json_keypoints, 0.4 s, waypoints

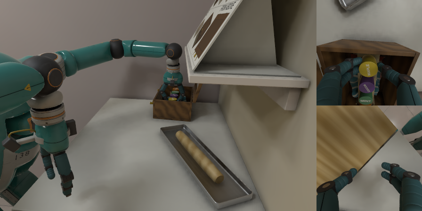R 379 -196 934, 1 0 -100, -76 65 0, 56, tips 0 -37 145, 12 36 147, -12 35 146. L 559 439 905, 0 10 -99, -100 -1 0, 32, tips 0 25 145, 12 -24 146, -12 -26 146. Base. Camera 648 -545 1269, -15 92 -37, 99 16 2
{"right": {"points": [377.9, -196.1, 1054.1, 407.2, -220.8, 934.3, 349.9, -171.1, 934.0], "thumb": [0.0, -37.1, 145.3], "index": [11.5, 36.1, 146.7], "middle": [-11.5, 35.5, 146.5]}, "left": {"points": [559.2, 426.7, 1024.7, 533.2, 439.1, 905.3, 585.7, 439.4, 905.4], "thumb": [0.0, 24.8, 145.0], "index": [11.5, -23.9, 145.8], "middle": [-11.5, -25.5, 146.4]}, "base": [0.0, 0.0, 0.000]}

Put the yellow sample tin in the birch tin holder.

{"right": {"points": [377.9, -196.2, 1054.4, 407.4, -221.1, 934.5, 349.7, -171.1, 934.3], "thumb": [0.0, -37.2, 145.3], "index": [11.5, 36.7, 146.5], "middle": [-11.5, 36.3, 146.4]}, "left": {"points": [559.6, 427.5, 1029.5, 528.9, 439.8, 910.0, 590.9, 440.2, 910.2], "thumb": [0.0, 30.6, 145.4], "index": [11.5, -29.3, 146.2], "middle": [-11.5, -31.2, 146.8]}, "base": [-0.1, 0.1, 0.000]}
